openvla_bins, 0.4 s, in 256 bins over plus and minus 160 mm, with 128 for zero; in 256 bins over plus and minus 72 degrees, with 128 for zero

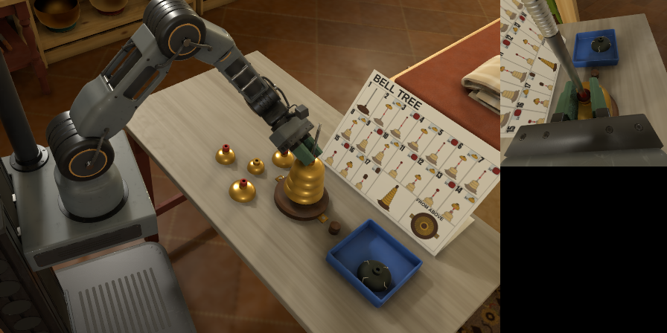R 152 -27 1148, 65 76 -4, -65 53 -55, 21. Base. Camera 1734, 8 -67 -74

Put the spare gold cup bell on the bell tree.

128 129 129 128 128 128 93 128 128 128
